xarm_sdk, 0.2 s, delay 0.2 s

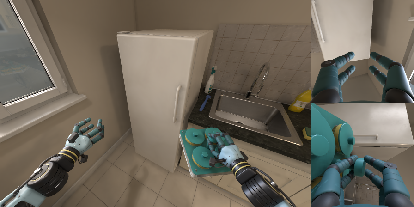R 492 -258 691, 98 16 -14, 14 3 99, 11, tips 19 -16 131, 19 11 130, -19 11 129, -19 -18 131. L 517 259 744, 98 -17 -1, 17 98 0, 34, tips 19 25 131, 19 -25 131, -19 -25 131, -19 25 131. Base. Head 0 34. Camera 143 -1 1111, 82 0 -57, 0 -100 0
right.set_servo_cartesian([491.7, -257.9, 691.2, 98.0, 0.2, 99.1])
right.set_gripper_position(86)
right.move_thumb(19.3, -16.4, 130.8)
right.move_index(18.6, 11.0, 129.7)
right.move_middle(-18.6, 11.0, 129.5)
right.move_ring(-18.6, -18.5, 131.5)
left.set_servo_cartesian([517.2, 259.0, 743.8, 176.8, 89.7, 166.9])
left.set_gripper_position(257)
left.move_thumb(18.9, 25.1, 130.7)
left.move_index(18.6, -25.0, 131.2)
left.move_middle(-18.6, -24.8, 131.1)
left.move_ring(-18.6, 25.1, 130.9)
base.move(0.0, 0.0, 0.0)
head.move(0.1, 34.5)

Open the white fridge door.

right.set_servo_cartesian([490.3, -257.4, 694.8, 97.6, 0.1, 99.1])
right.set_gripper_position(0)
right.move_thumb(18.6, 12.1, 115.8)
right.move_index(18.6, -23.9, 104.5)
right.move_middle(-18.6, -23.1, 104.9)
right.move_ring(-18.6, 22.9, 104.4)
left.set_servo_cartesian([515.8, 259.3, 744.4, 192.1, 89.7, 182.1])
left.move_thumb(18.9, 25.2, 131.1)
left.move_index(18.6, -25.8, 131.2)
left.move_middle(-18.6, -25.6, 130.9)
left.move_ring(-18.6, 24.5, 130.9)
base.move(6.7, 6.8, -0.8)
